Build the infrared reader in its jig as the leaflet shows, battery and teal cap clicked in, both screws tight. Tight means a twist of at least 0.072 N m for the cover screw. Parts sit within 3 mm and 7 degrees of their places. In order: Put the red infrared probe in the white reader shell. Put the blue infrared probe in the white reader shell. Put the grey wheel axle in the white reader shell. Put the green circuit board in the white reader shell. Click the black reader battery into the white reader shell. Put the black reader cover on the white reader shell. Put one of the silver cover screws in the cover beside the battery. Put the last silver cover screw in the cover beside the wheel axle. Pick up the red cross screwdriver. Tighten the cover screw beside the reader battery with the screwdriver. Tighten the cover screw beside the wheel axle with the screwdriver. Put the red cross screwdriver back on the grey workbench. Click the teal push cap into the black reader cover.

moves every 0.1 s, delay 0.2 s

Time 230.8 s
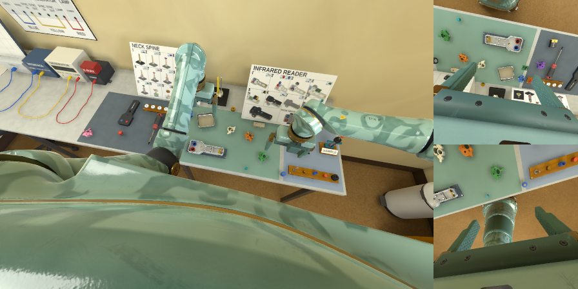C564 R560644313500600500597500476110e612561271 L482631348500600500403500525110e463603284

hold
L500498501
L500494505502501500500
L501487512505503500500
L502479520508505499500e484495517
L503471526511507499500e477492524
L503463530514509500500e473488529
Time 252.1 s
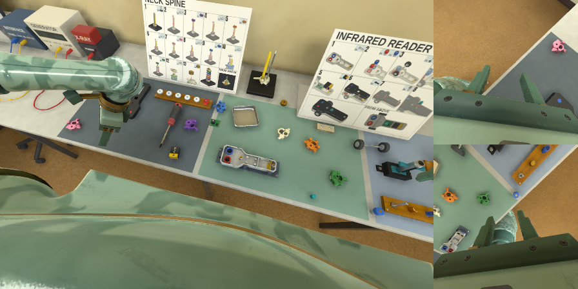C564 R616593269500600500567500425045e633531199 L412615313441577476475511596057e382545299

L541506535495555482500
L541505532491555484500
L541504530489555485500
L541504529486555486500
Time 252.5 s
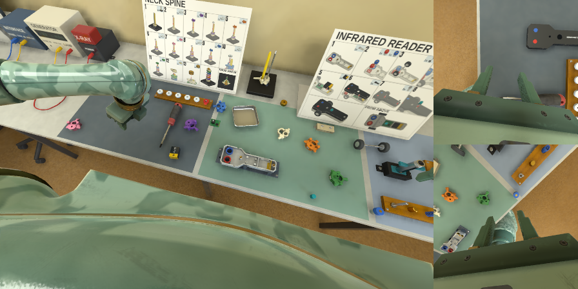C564 R616593269500600500567500425045e633531199 L429618328461591513554512584050e383552298

L540505527484554488500e511513507
L537507524485551489500
L532510520486546490500
L519517512490533493500
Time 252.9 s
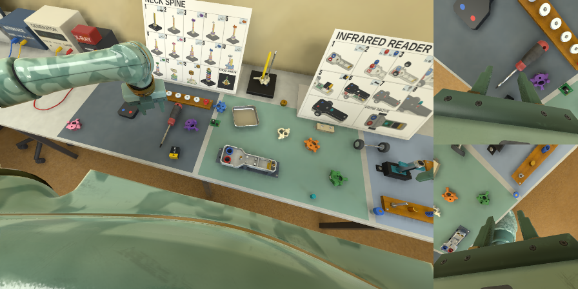C564 R616593269500600500567500425045e633530199 L446620339489599511598509517050e386557300

L508523505493521497500
L501517500
hold
L499500500500500500500
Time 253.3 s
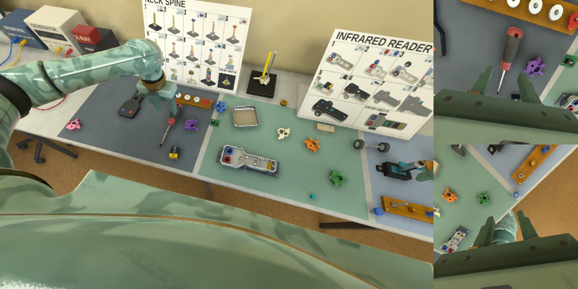C564 R616593269500600500567500425045e633530199 L453627344500600500597500474050e393563304

L499500500
hold
L500501500
L500509500
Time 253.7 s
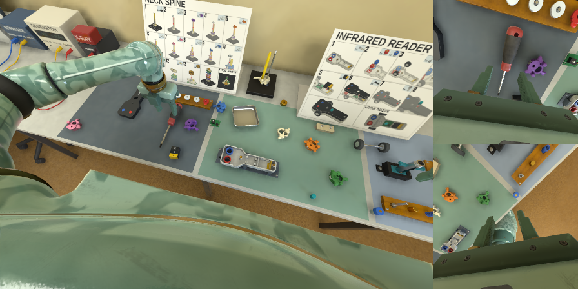C564 R616593269500600500567500425045e633530199 L453628344500600499596500473050e393564304

L501519500
L501525499501500499500
L500526500
L501524500
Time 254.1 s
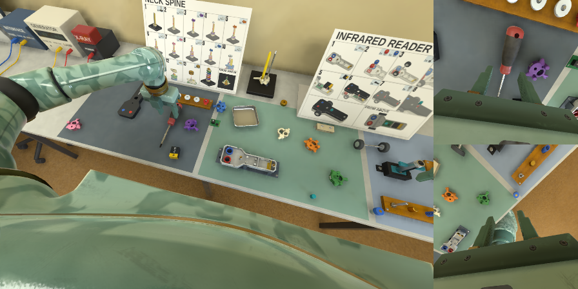C564 R616593269500600500567500425045e633531199 L453633344500600499596500474050e394566304

L501521500
L500513500
hold
hold
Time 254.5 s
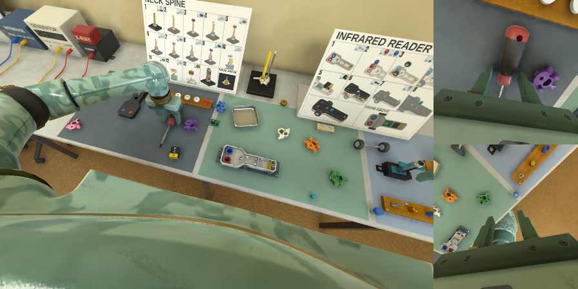C564 R616593269500600500567500425045e633530199 L454643344500600500596500474050e396571302

hold
L500500500500499500460
L500500500500500500460
L500499500500500500460
L500499499500500500490
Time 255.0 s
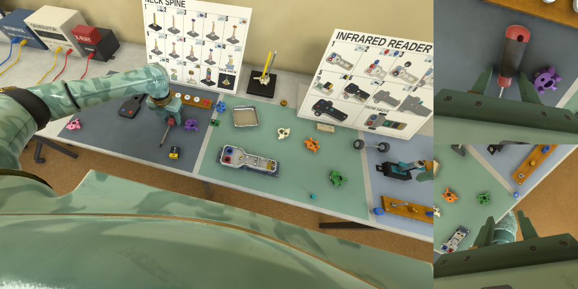C564 R616593269500600500567500425045e633531199 L454643344500600500597500474045e396571302

L500499500500500500490
L500500500500500500490
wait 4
R480494507500495500510 L500494499
R460488515500490500500 L500488499
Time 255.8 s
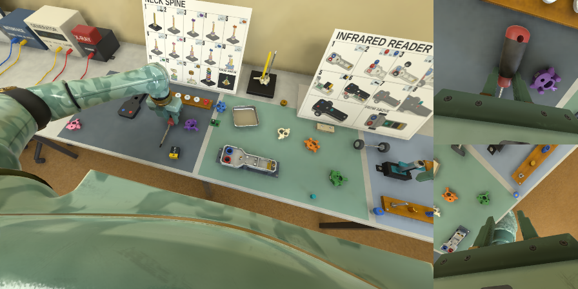C564 R616593269500600500567500425045e633531199 L454643344500600500597500474027e397571302

R447484522500487500500 L499484500
R441483524500485500500 L500481500
R438482524500484500500 L500473500500499500500
R437482525500484500500e489516579 L502466499500495500500
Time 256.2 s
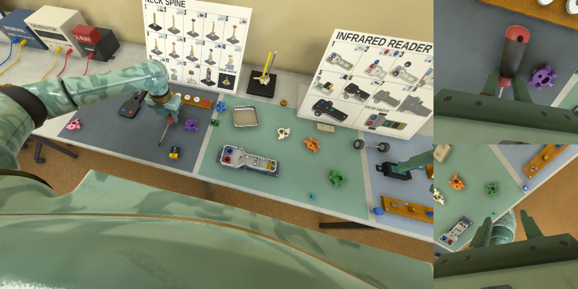C564 R603589274500600500575500434055e635540210 L454640344500600500597500474027e396569303

R437482525500485500500e484495578 L507466495499478500500
R439482524500485500500e477485574 L513471491499460500500
R439481524500484501500e469484571 L517478489499449500500
R437481525500484501500e461481568 L519482488500444499500
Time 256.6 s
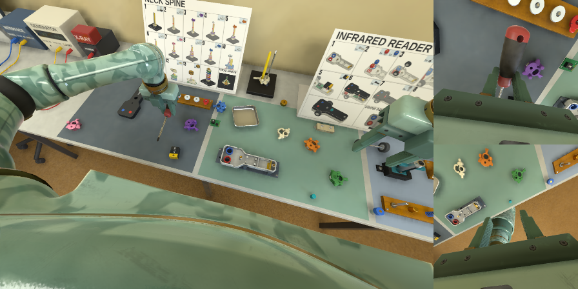C564 R577582285501600500588499452055e631547241 L455627343500600500599500487027e394564304

R438482525500485501500 L519486488499443499500
R437482525500485501500 L519486488499442499500
R438482524500485501500 L519486488499443500500
R438482524500484501500e446483540 L519485488500442500500
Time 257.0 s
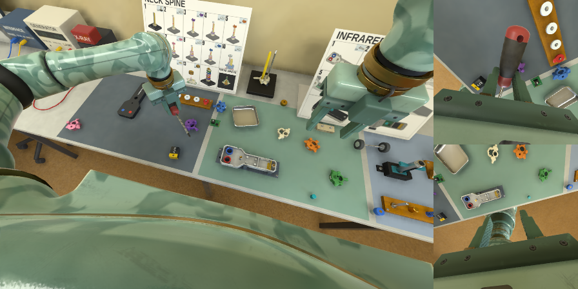C564 R551574295501600500596499473055e615539270 L462619338500600501579499561027e396560308

R444484522500486502500e448486531 L519485488500442499500
R452486519501488502500e456488522 L519486488499442499500
R471491511501493501500e473493512 L520485487499442499500
Re490499504 L520485487499443499500
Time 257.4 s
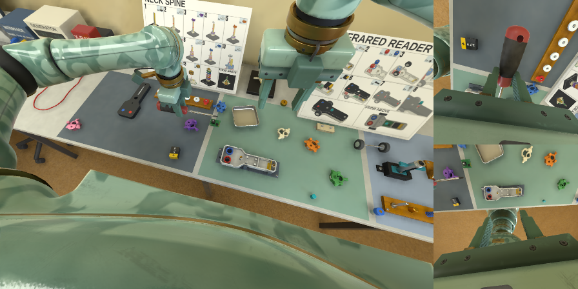C564 R526567304502600499600498494055e593532287 L470613334500600501509499600027e401555312

R500500501 L522486486496443499500
L523487485492443497500
R500500500500500501500 L524488484487447495500
L524489483483452492500
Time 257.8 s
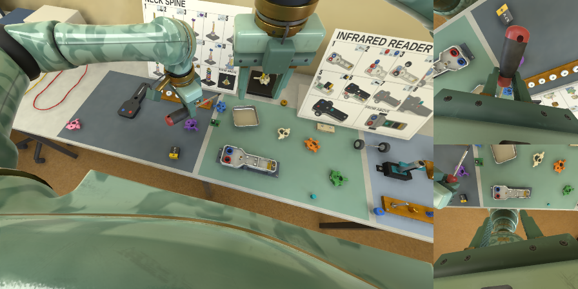C564 R518564307501600500600499501055e585530290 L478608328501600499432501574027e407549317

L526490482479457488500
L528490482475460484500
L530491482472463480500
L530490484471466477500
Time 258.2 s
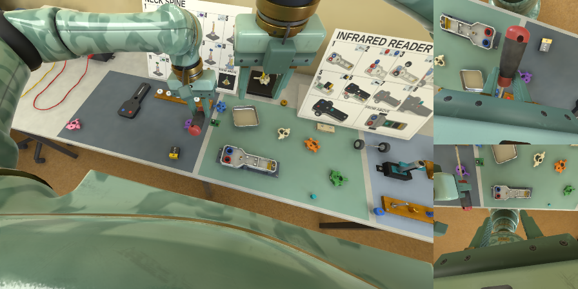C564 R519565307500600500600500501055e586530290 L489603322517597481402519509027e408546318

L530490484471467476500
L530489486471468475500
L529489487471468475500
L528489489471468475500
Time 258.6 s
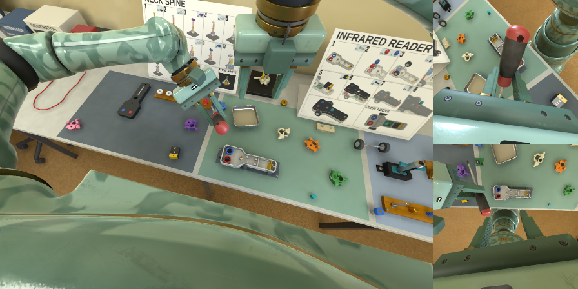C564 R519565307500600500600500501055e586530290 L502599314557574464421536451027e401555313

L526489490471468476500
L525489492472468476500
L521491494475471479500
L515493495480477483500
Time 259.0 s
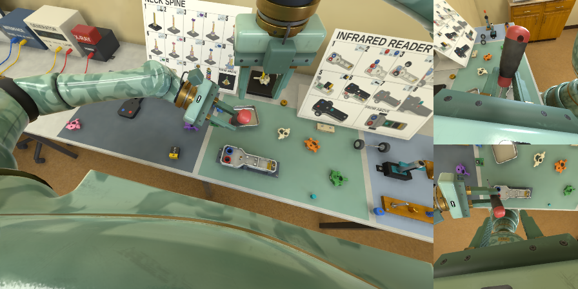C564 R519565307500600500600500501055e586530290 L514595309591534475465525410027e395568303

L508496497489487490500
L503499498496495496500
hold
hold
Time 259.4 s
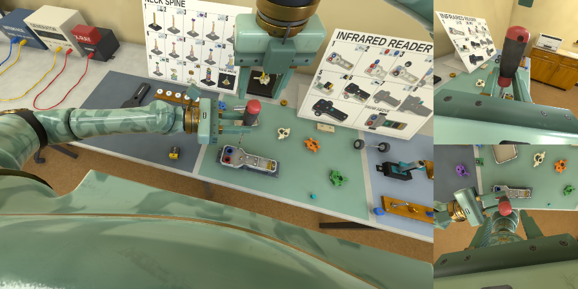C564 R519564307500600500600500501055e586530290 L521592308600508500500501400027e395579295

R500512502
R500524504
R500531503
R500530502
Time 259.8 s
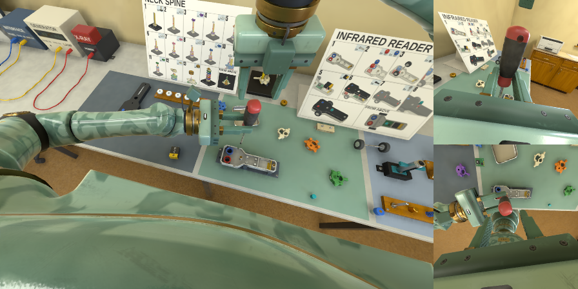C564 R519566308500600500600500501055e586531290 L521592307600507501501500400027e395580294

R500528500
R500524499
R500515499
hold
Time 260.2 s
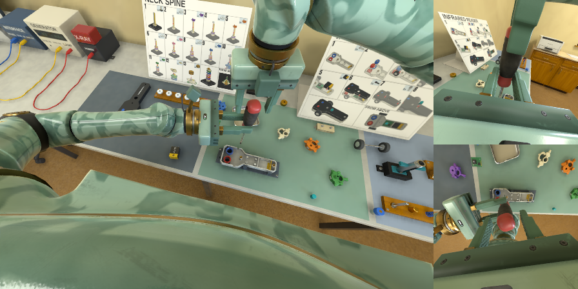C564 R518579309500600500600500501055e587539290 L521592307600507501501500400027e395580294

hold
R500499500500500500460
R500499500500500500460 L500499500
R500500499500500500460
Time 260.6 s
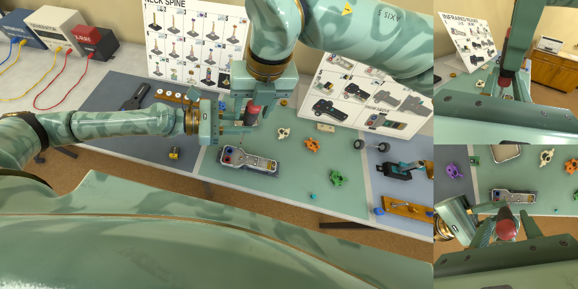C564 R518583309500600500600500501055e587541289 L521592307600507501501500400027e395580294

R500500499
hold
hold
L500499500500500500523
hold
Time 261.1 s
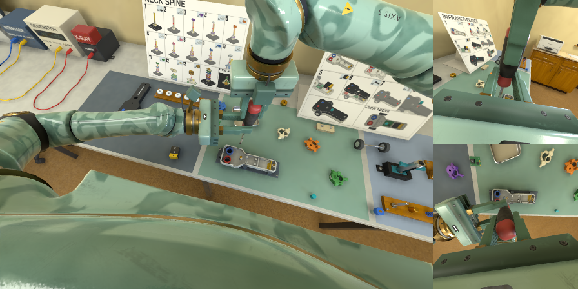C564 R518583309500600500600500501029e587541290 L521592307600507501501500400027e395580294

hold
hold
L491500499
L476499499
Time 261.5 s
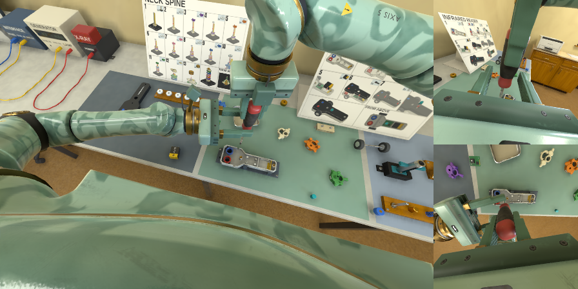C564 R518583309500600500600500501029e587541289 L521592308600507501501500400050e395580294

L459497499501501501520
L445497501502502501500
R503499498501506500500e503505498 L439500508507507505500
R509498496501518500500 L440505518514515510500
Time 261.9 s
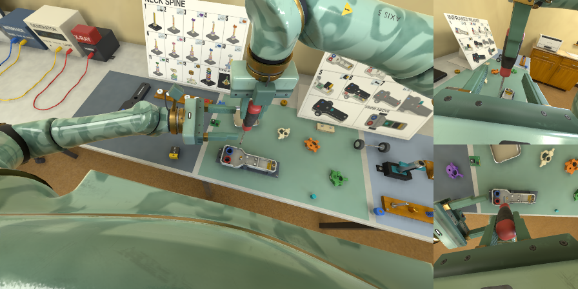C564 R518583309500600500600500501029e587541289 L509591308600508500500501400070e388580286

R517497494500533500500 L444508528520522514500
R523498492499545500500 L445511535524526517500
R527497490500553500500e524502487 L445513538525528519500
R528496489500556500500e525498486 L445513538525528520500
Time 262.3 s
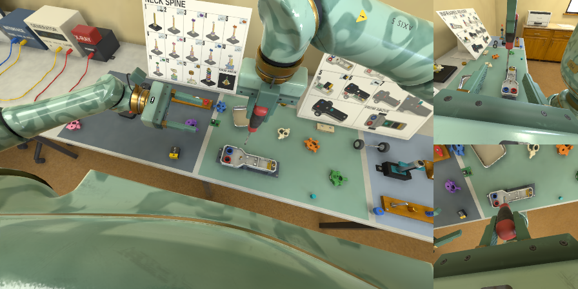C564 R523582307500600500594500467029e590544288 L484594316595525481476521405070e377569280

R528495489500557500500e524499485 L444513539526528520500
R528496489499558500500e525500483 L444514540526528520500
R528497489499558500500e524498482 L443514542526528520500
R528497489500558499500e524499481 L443513543526528520500
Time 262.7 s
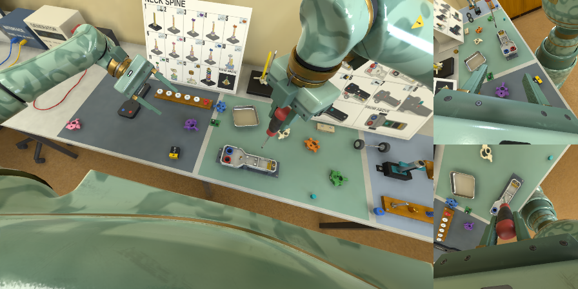C564 R535581303500600500541501409029e601545282 L461600332572559463435539435070e381564290

R528496489500557499500e523499480 L442512544526528521500
R528496489500557500500e522500478 L442511545526528521500
R528496489500557500500e521500477 L443511546527528521500
R528497489500558499500e520499477 L443511547527527521500
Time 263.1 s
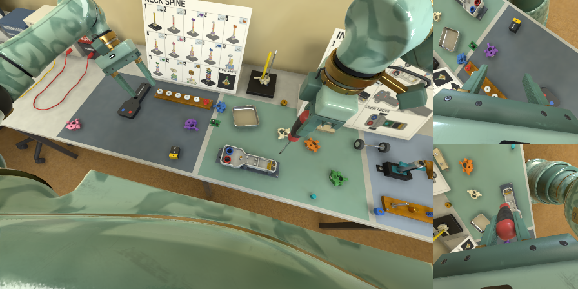C564 R547579298500600500459500409029e611545274 L437605350537587468407533482070e387560300

R528497489499558499500e519500476 L450520541523524518500
R528496488499558500500e519498474 L462536531518518514500
R527496489500556500500e518499473 L477544519512511509500
R526496489500554499500e516497474 L491540509
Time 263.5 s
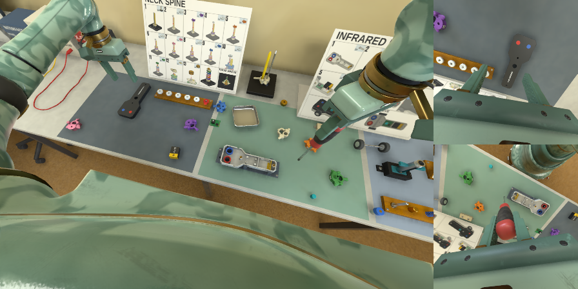C564 R559578294500600500405500470029e620545264 L415613368506600493403508524070e391563303

R524497491500549499500e512498477 L498527503
R519497493500539499500 L500513500
R512498495499525500500 L500503500
R505499497499511500500
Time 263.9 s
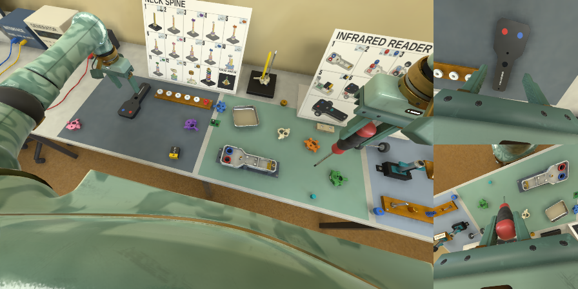C564 R569577290500600501410500543029e627544252 L411627371501600499405501531070e394570301

hold
hold
hold
hold
L500509500
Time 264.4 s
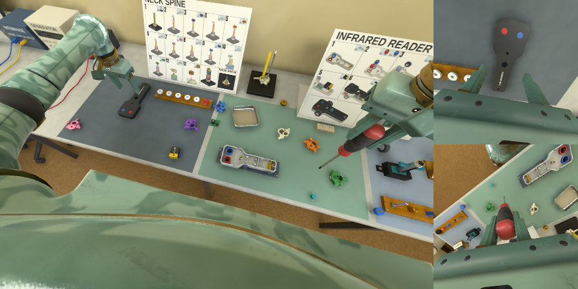C564 R572577289500600500417500556029e628545249 L411628372500600500405500531070e394570301

L501519501
L502525501
L501525500500500501500
L501524500
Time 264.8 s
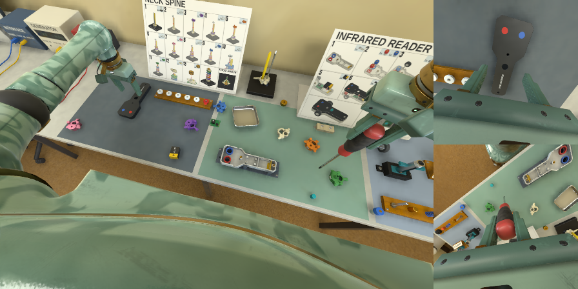C564 R572577289500600500417500556029e628545250 L411633372501600500405501531070e396572301

L500520500
L501512500
L500504500
hold
